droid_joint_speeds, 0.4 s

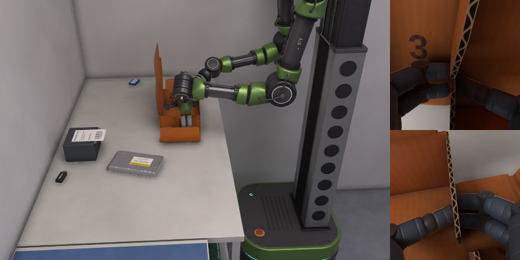R joints -8 -14 96 53 -35 52, 542 -134 15, 80 -10 -60, -12 -99 0, 0, tips 0 -6 127, 12 8 131, -12 8 130. L joints -7 4 92 40 -93 100, 477 104 12, -5 0 -100, -1 -100 0, 2, tips 0 8 125, 12 -12 132, -12 -11 130. Torso joints 687. Base. Camera 475 1486 892, -2 -84 -54, -100 3 -2

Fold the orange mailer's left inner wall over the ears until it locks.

[0.00, 0.00, 0.00, 0.00, 0.00, 0.00, 1.00, 0.000, -0.002, 0.003, 0.000, -0.003, -0.002, 0.000, 0.000, 0.000, -0.01, -0.14, 0.52, 0.06, -0.04, 0.03, 0.76, 0.000, 0.034, 0.007, 0.000, -0.022, -0.002, 0.000, -0.022, 0.003, 0.000, 0.000, 0.000, 0.000]
